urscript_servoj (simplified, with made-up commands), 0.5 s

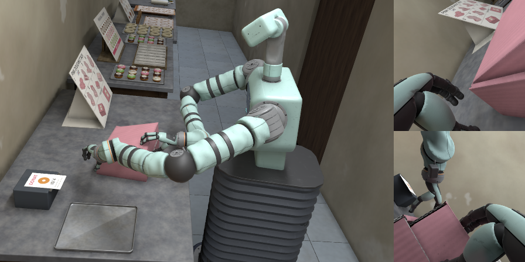R joints 68 18 -92 110 17 -125 133, 452 59 914, 76 0 -65, 63 25 73, 51, tips 12 7 105, 18 70 106, 3 71 105. L joints 64 52 -68 78 86 -22 1, 639 157 870, 26 -20 -95, -72 62 -32, 45, tips 13 -12 105, 18 -71 106, 3 -70 105. Torso joints 248. Base. Camera 255 1302 1676, 1 -88 -47, -99 -8 13
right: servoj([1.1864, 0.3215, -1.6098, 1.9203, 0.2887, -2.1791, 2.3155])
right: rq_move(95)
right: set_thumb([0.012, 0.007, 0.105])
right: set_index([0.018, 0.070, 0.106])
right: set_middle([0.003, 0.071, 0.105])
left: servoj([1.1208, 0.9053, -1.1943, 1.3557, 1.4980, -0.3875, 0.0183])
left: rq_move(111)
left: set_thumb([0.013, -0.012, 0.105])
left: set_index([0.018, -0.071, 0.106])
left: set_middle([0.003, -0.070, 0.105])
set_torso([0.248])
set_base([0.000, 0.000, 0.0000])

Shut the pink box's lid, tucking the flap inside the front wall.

right: servoj([1.1928, 0.3566, -1.4558, 1.9797, 0.6023, -2.0680, 2.2022])
right: rq_move(103)
right: set_thumb([0.013, 0.008, 0.105])
right: set_index([0.018, 0.067, 0.105])
left: servoj([0.8526, 0.8512, -0.8179, 1.5008, 0.6182, -0.5991, 0.7590])
left: rq_move(144)
left: set_thumb([0.013, -0.017, 0.104])
left: set_index([0.018, -0.064, 0.106])
left: set_middle([0.003, -0.063, 0.105])
set_base([0.000, 0.000, 0.0002])
